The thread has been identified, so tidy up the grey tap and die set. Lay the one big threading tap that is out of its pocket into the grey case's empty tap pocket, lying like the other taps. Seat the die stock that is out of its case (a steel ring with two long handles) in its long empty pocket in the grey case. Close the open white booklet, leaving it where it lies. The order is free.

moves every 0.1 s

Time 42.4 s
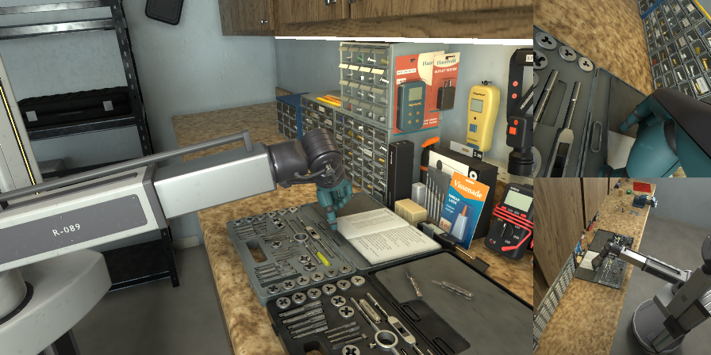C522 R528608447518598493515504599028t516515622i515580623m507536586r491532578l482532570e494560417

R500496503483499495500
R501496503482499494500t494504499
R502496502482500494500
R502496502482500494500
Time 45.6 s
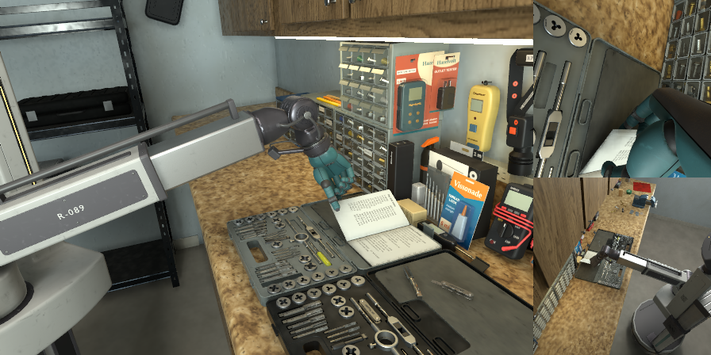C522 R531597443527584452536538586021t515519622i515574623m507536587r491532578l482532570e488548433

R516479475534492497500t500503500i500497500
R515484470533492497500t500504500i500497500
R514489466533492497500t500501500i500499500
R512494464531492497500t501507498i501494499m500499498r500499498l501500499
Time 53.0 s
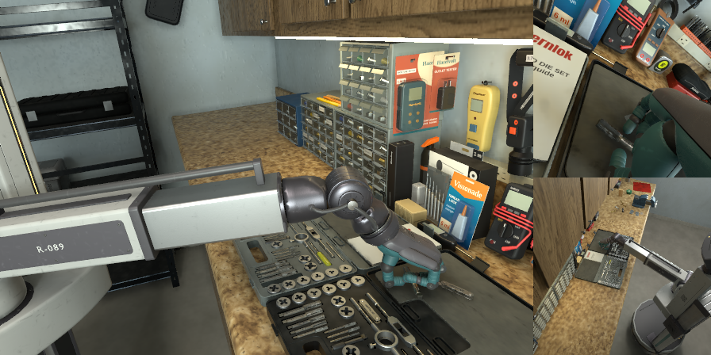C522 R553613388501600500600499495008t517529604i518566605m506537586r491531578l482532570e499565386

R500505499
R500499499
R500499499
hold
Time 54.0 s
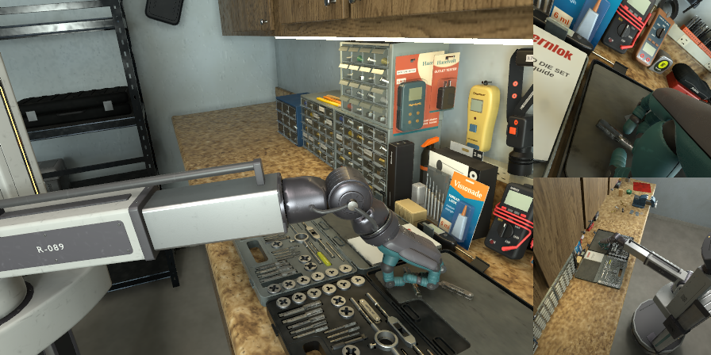C522 R553613388501600500600499495006t517530604i518566605m506537586r491531578l482532570e499565386

Rt500504500i500496500
Ri501495499
Ri501495499
Rt501502500i501495499
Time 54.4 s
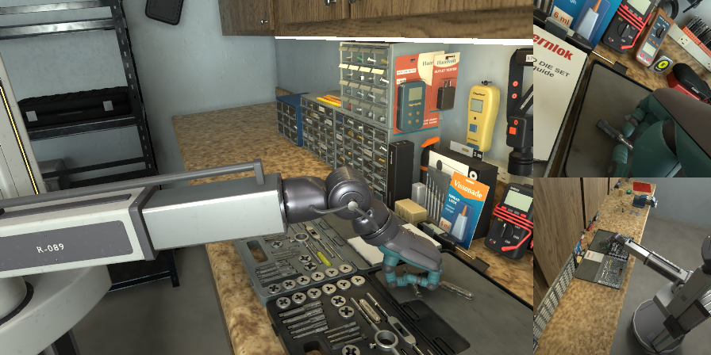C522 R553613388501600500600499495000t517534604i519560604m506537586r491531578l482532570e499565386

Rt500503500i500495499
Rt500503500i500495499
Rt500500499i500499499
Rt501502498i501498498m500499498r500500497l501499499
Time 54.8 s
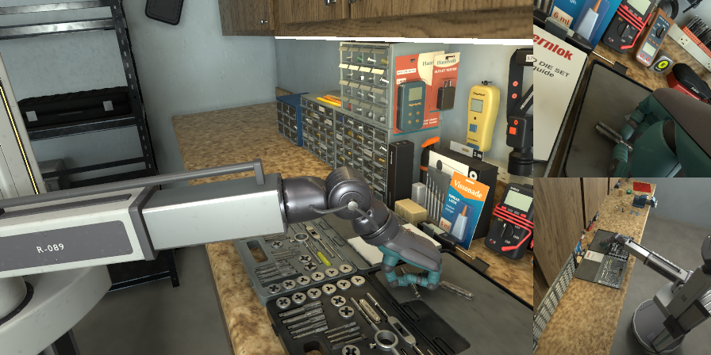C522 R553613388501600500600499495000t517535605i519556604m506537586r491531578l482532570e499565386

Rt501503497i501497497m500498496r500499496l501499496
Rt501504498i501496498m500498496r500499496l502499496
Rt500503498m500498496r500499496l502499496
Rm500498496r500499496l501500496
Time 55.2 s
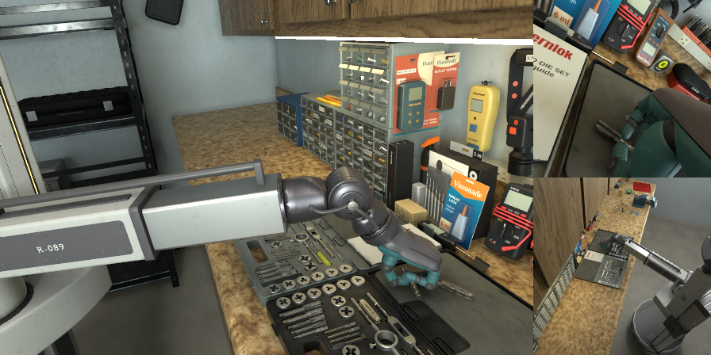C522 R553613388501600500600499495000t518537604i520556603m506534582r491530574l483531565e499565386

Rm500499496r500499496l501499496
Rm500499496r500499496l501500497
R500499499m500499496r500499496l501500497
R500496499m500499496r500499496
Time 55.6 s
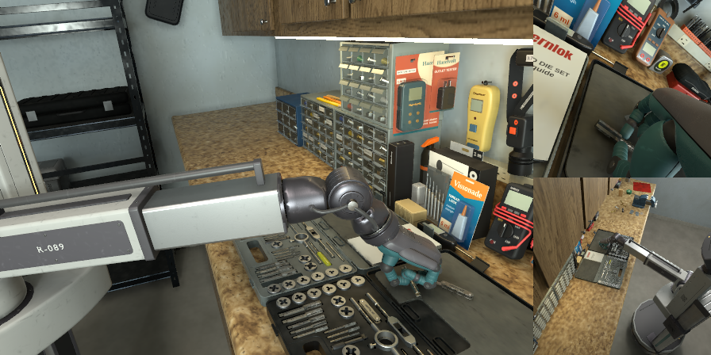C522 R553613388501600500600499495000t518537604i520556603m506533577r492529570l483531561e499565386

R500492499
R499489499m500500497r500500497
R497485499500501500500
R489475501500506500500
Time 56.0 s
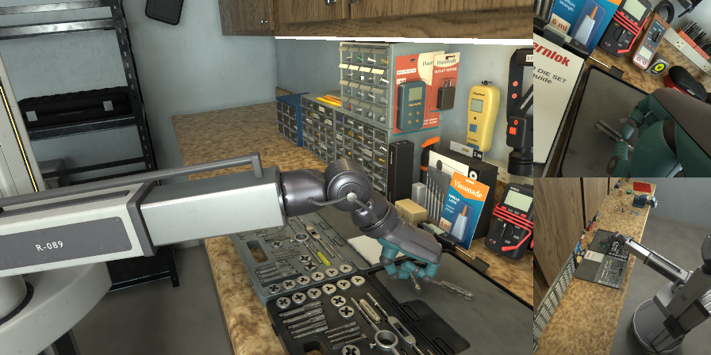C522 R552609388501600500600499495000t518537604i520557603m507533573r492529568l483531559e499562386

R479469503501512499500
R465475505502521498500
R454487507502529497500
R447495508502533497500
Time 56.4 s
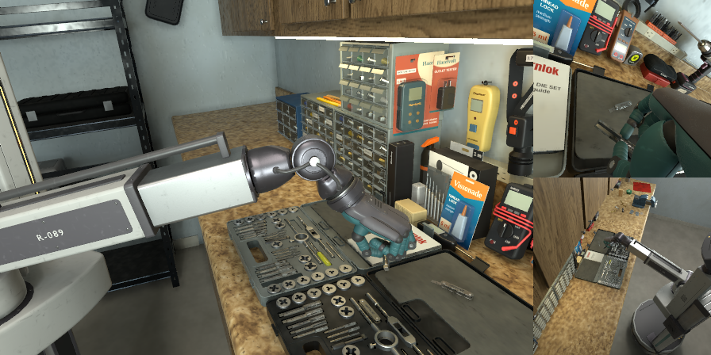C522 R538599391504600501594497466000t518537604i520557603m507533573r492529568l483531559e485554394

R447499508502533497500
R447501508503533498500
R447501508504533498500
R446501508504534498500
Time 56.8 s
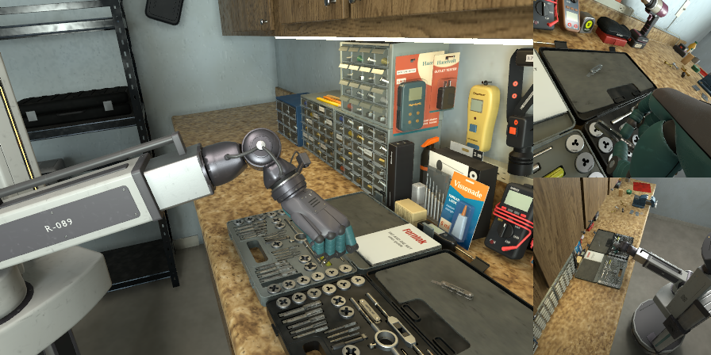C522 R519599394509600503572495431000t518537604i520557603m507533573r492529568l483531559e465555406

R448503508504532499500
R454512507504527500500
R463520505504521500500
R478520502502512501500
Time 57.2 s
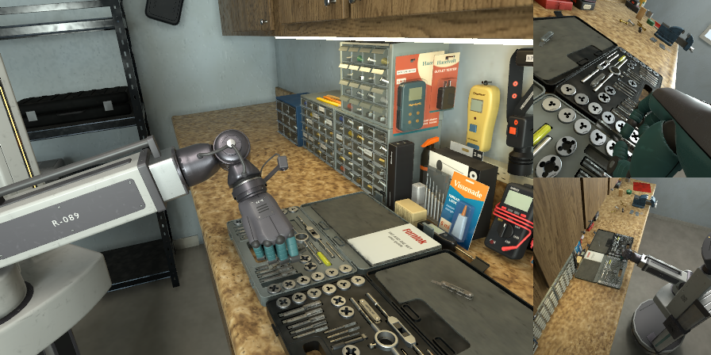C522 R497603398515599504533499406000t518537604i520557603m507533573r492529568l483531559e453559414

R491516500
hold
R500503499
R500501499501500500500
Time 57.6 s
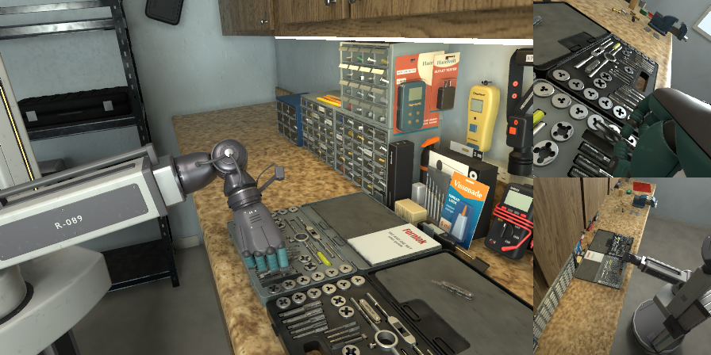C522 R494607398514599504530499405000t518537604i520557603m507533573r492529568l483531559e452562414

hold
Rt500503498i501494497r500500498
R502504499500502501500t500506496i501492495m500500499r500500497
R503509500500504501500m500500498l500500499
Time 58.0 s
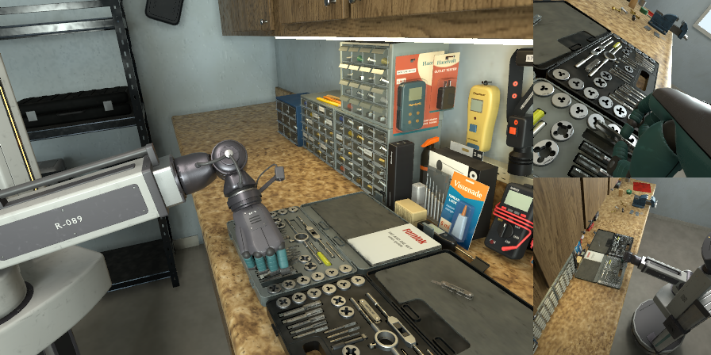C522 R494607398514599504530500404000t518537604i520556603m507533573r492529567l483531559e452563414

R503510500500503500500t500508495i502491495r500500497
R502508500m500500498r500500497l500500499
R501506499
R500505499
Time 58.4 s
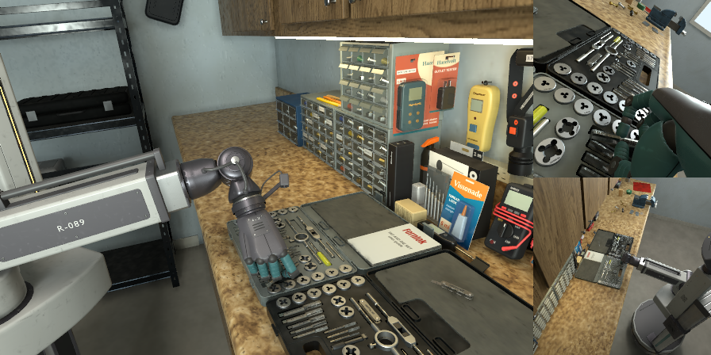C522 R495612399514599503526500404000t517538604i525554603m507533571r492528565l483531557e453566415

R500503498
Rt502506497i496495497
Rt501502499i498499499
Rt501499500i501500500r500500501
